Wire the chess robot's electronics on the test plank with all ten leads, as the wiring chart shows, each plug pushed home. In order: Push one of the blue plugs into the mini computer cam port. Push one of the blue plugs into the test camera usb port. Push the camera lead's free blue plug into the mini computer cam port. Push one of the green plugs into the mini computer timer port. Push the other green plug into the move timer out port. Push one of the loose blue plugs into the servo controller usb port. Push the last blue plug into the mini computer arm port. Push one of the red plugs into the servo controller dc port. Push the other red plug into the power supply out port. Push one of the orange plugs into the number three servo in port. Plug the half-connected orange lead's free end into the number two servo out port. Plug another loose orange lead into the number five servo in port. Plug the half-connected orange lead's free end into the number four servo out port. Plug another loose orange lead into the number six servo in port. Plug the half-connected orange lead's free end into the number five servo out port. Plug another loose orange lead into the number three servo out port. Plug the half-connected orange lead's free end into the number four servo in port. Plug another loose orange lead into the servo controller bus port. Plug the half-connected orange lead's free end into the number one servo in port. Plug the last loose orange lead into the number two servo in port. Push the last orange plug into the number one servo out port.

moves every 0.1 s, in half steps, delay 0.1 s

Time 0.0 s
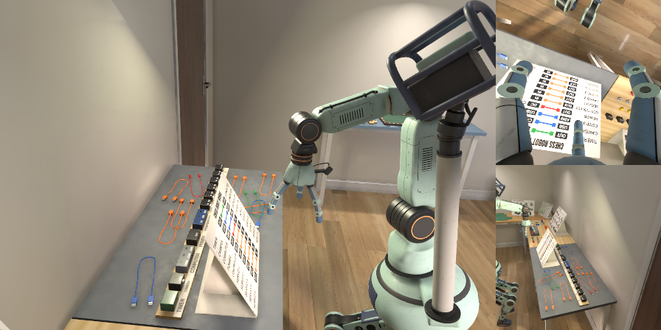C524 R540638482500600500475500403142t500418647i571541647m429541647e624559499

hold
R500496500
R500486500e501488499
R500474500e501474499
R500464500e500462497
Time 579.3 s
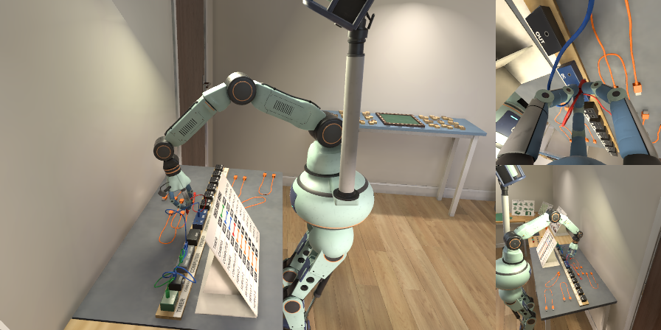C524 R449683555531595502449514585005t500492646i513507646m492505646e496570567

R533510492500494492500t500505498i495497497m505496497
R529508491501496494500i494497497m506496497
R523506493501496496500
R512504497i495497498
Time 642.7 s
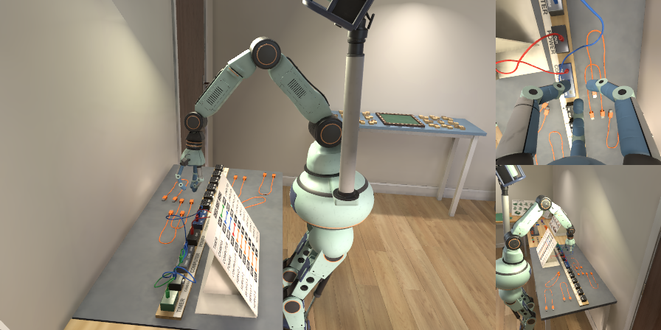C524 R447667561489597476422506562029t500478647i520511647m480512647e513543579

R505554546484476520500
R538534539486480520500
R560518529486480520500
R571508523488480519500
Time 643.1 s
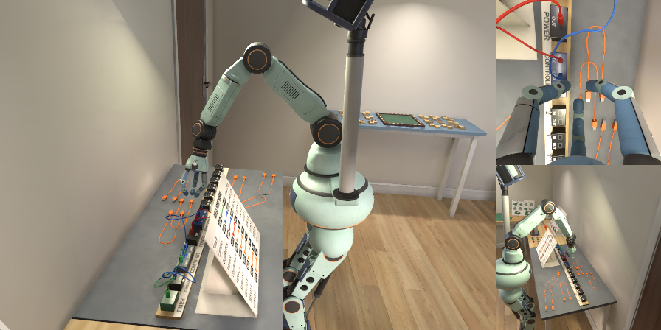C524 R453676569480591463412500548029t500478647i519511647m480512647e511545588

R579502521488480519500
R587502521486478520500
R596504523485476522500
R601506528485476524500
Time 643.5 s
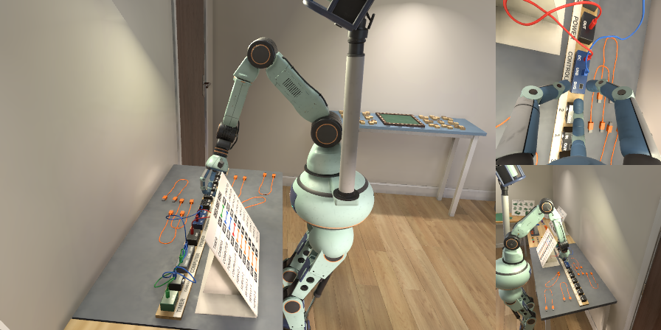C524 R472676574473583451407490534029t500478647i519511647m480512647e516542597

R600520543487476525500
R591540555489478525500
R575560565489482523500
R556570565490484521500
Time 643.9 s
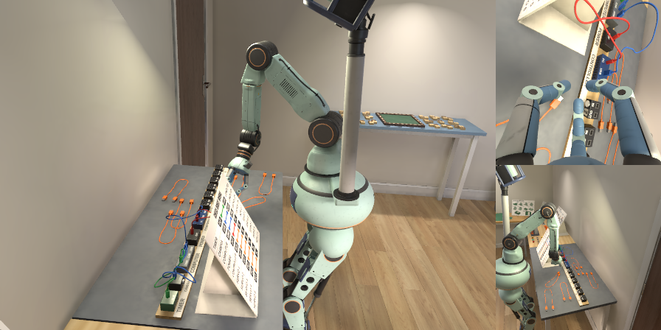C524 R491684586466573440406474522029t500478647i519511647m480512647e514552618

R532570542495490513500
R514562517
R503536503502498500500
R500514500
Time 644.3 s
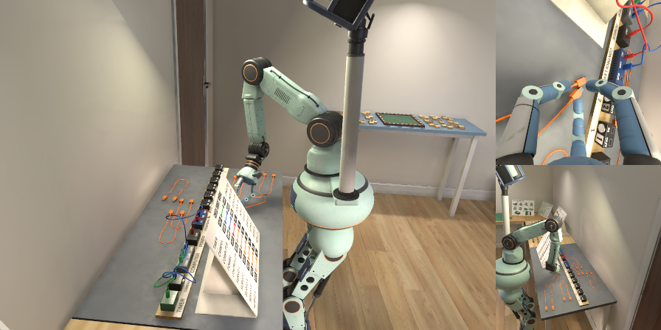C524 R495696591465569437407469518029t500478647i519511647m480512647e511567630

R500502500
hold
R496500501
R476508503
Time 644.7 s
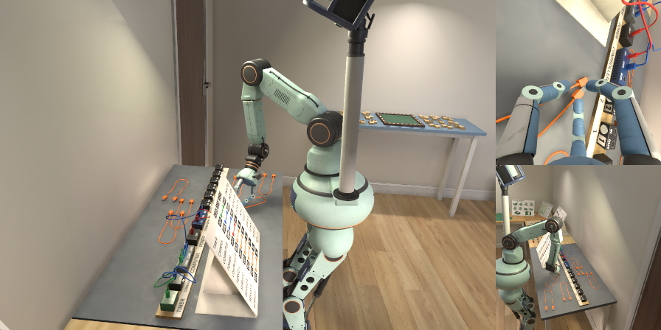C524 R495697591465569437407469517029t500478647i519511647m480512647e511567630

R459516508
R466522506
R484524504
R496524501
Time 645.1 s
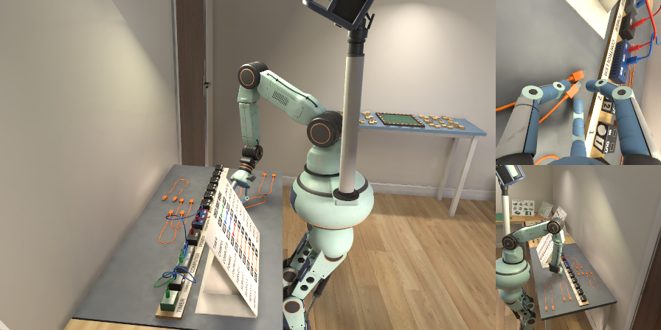C524 R489701593465569437406469517029t500478647i519511647m480512647e508571629

R498520500
R500512500
R500504500
hold
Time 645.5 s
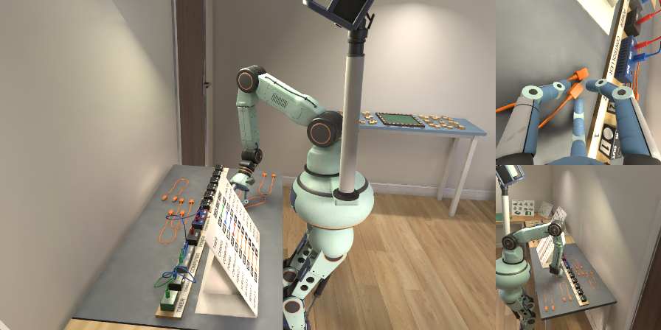C524 R488704593465569437407469517028t500478647i519511647m481512646e507574630

hold
R500502500t500506500i495497500m503497500
R500504500
R500504500t500506500m503497501
R500504500t500506500i495497500m503497501
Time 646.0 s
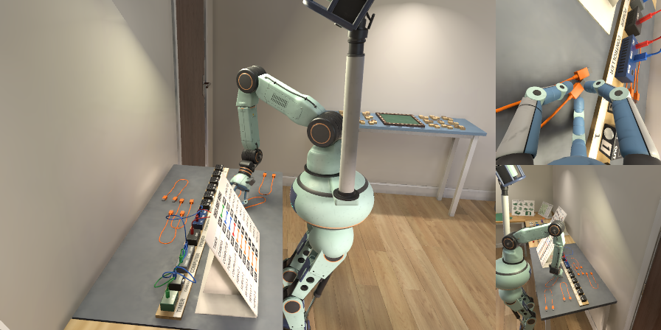C524 R488704593465569437407469517019t500483647i515509647m485510646e507574630

Rt500501500i495497500m501498501
Ri495497500m498499500
Ri495497499
R500502498i495497499
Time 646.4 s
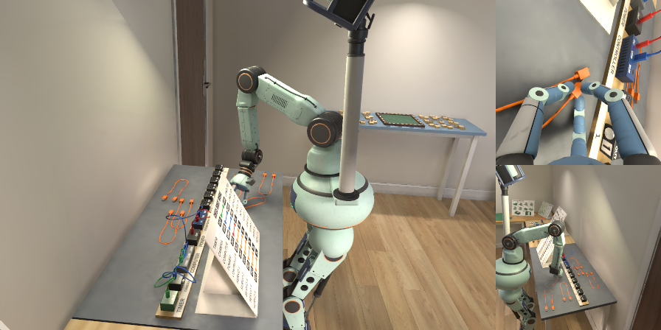C524 R488704593465569437407469517013t500484647i509506647m486510647e507574630

Ri495497500
hold
Rt500502499i499500499m500498499
Rt500506498i496498497m505495498
Rt500509496i492495494m509493495
hold
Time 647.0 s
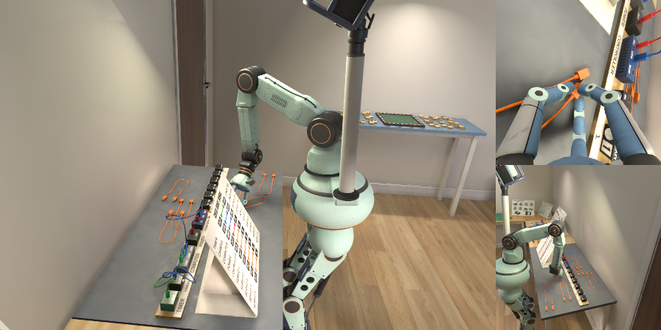C524 R488704593465569437407469517010t500485647i506504646m486510646e507575630

hold
R499470502500500498500
R496440507500502492500i493496496
R491436523502508475500t500505498i499500500m505494497
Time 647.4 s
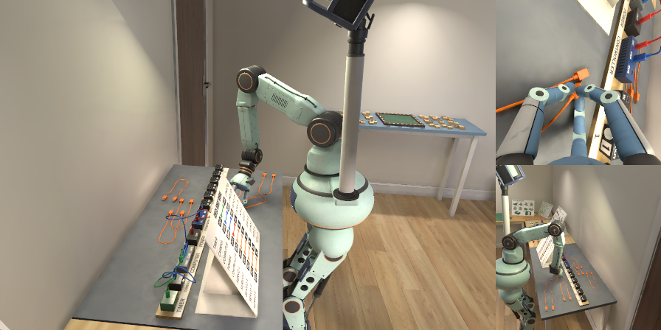C524 R488700593466570437406470518006t500486646i503501644m487510646e509568628

R486446538504514462500t500506497m506494497
R482458545506518455500t500507497i499500499m507493496
R481470543510518455500t500508496i497499498m508492495
R481474541512516456500
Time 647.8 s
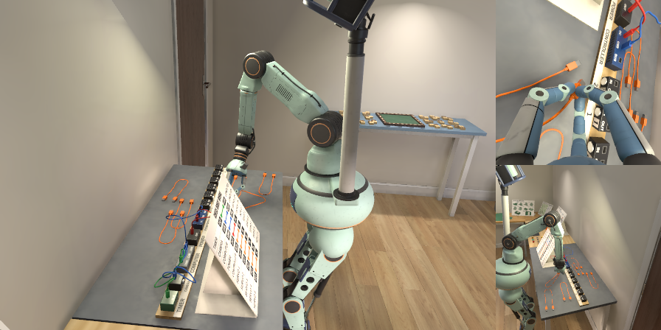C524 R486689601480579442404496528007t500486646i503502644m487510646e514555622

R480474539514518456500i498499499
R482476537516520453500
R482478537520520452500
R478478538526522451500
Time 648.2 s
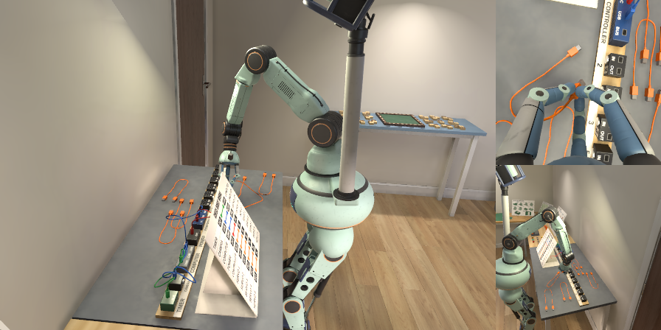C524 R483684610502588453412524541006t500486646i503502644m487510646e514552616

R472478537530524450500
R463480535533526449500
R454484533538528450500
R441488528543528453500i499500500m509491495
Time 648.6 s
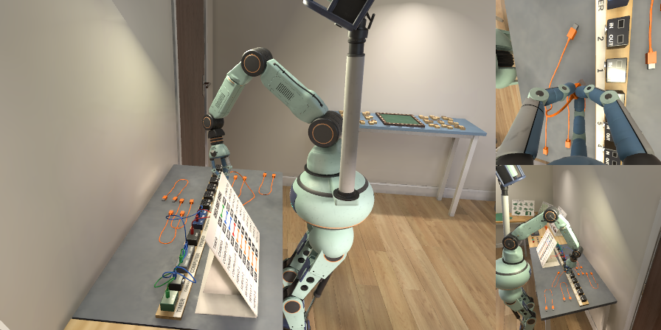C524 R477679618528591470435541563006t500486646i503502644m487510646e507557612

R434496524543528457500
R431510520543526463500
R434526515538522471500
R459544508525514482500
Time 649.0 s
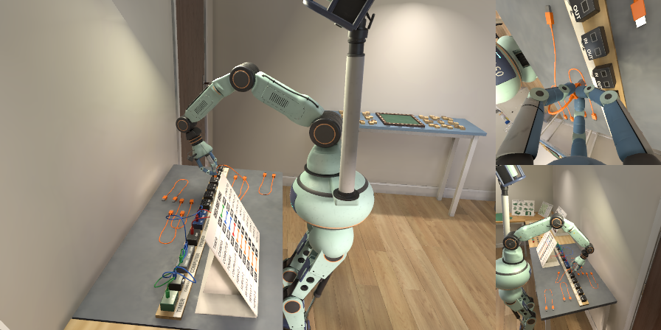C524 R463679624551585490461533586006t500486646i503502644m487510646e495577608

R486554501511506493500
R500538500
R502514500t499507497i500501500m507491495
Rt499506497i501501501m505492496
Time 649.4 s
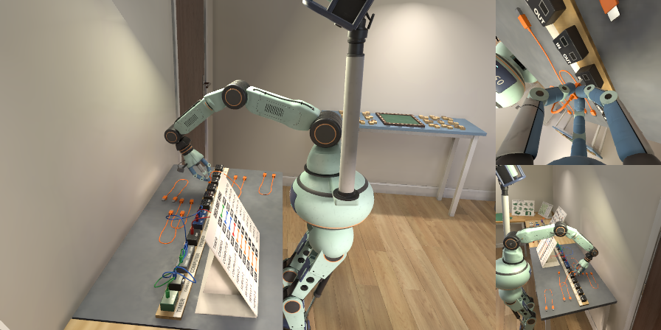C524 R460687625556583494467528590006t500486646i503502644m487510646e492586607

hold
Rm506492495
hold
R500508500502502491500
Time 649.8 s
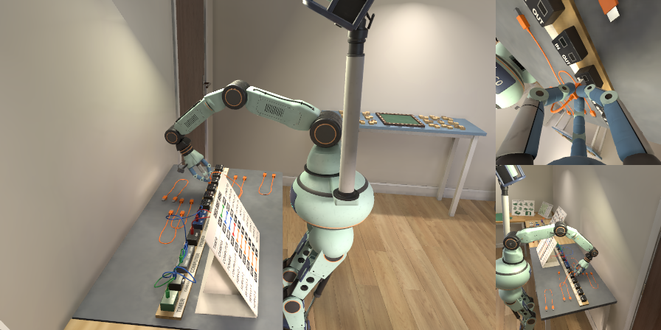C524 R460687625555583494467528590008t500486646i504503645m487510646e492585607

R500516502504504483500
R500516502503502487500
R500510500
R500506500
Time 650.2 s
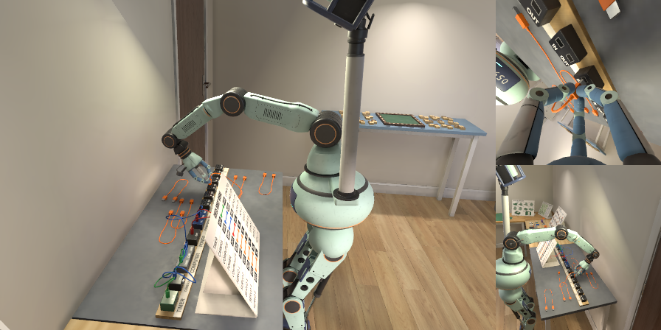C524 R460690625562578495471529591008t500486646i504503645m487510646e491593607

R500506500
R500504500
R500502500
R500502500t500504498i500499499m505495497
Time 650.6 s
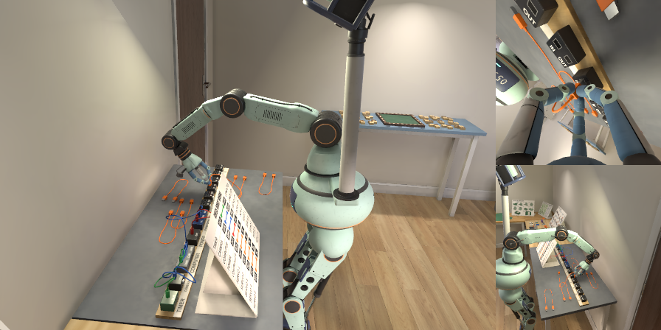C524 R460691625562578495471529591008t500486646i504503645m487510645e490594607

Rt500505498i498498498m505494497
R500502500m506494497
Ri498499499
hold
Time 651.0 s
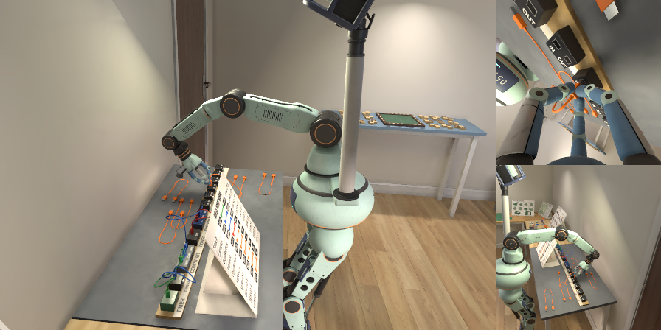C524 R460691625562578495471529591007t500485646i503502644m487510646e490594607

hold
R500502500500500502500t499507497i497499499m508493496
R502504500501500504500t499511495i492496495m512490493
R502508500501500504500
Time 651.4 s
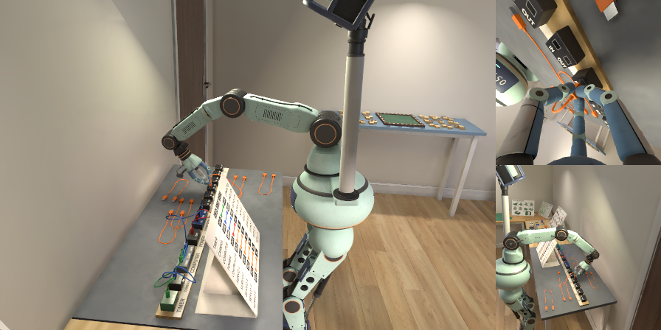C524 R460691625561579495470528591007t500486646i503502644m487509646e491593607

R502510501499500504500t499512494i490495493m514489491
R502512501t499514493i489494492m516488490
Rt499515492i488493491m518487488
R502508500t499515492i488494492
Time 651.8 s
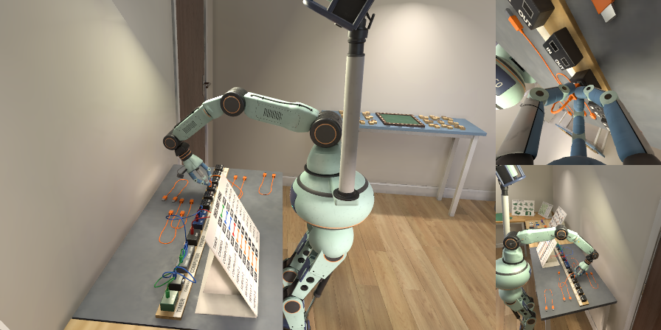C524 R460692625559581495470528591005t500486646i502501643m487509645e491593607

Rt499515492
Rt499515492i489494492
hold
R500500500
hold
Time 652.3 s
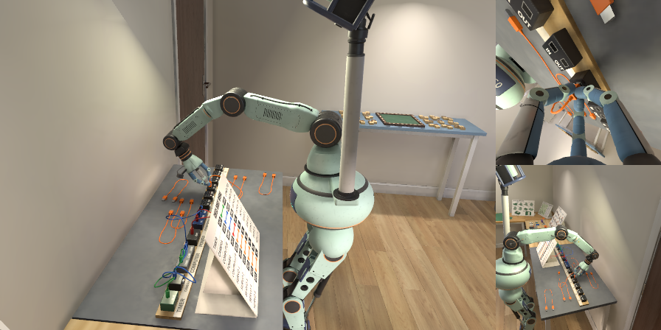C524 R460692625559581495470528591005t500486646i502501643m487509645e491593607

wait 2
Rt499513493i491495494m515488490
R502502500t500505498i496498498m507495497
R504504501t500499500i501500500m499500500
Rt500497500i503501500m498501500
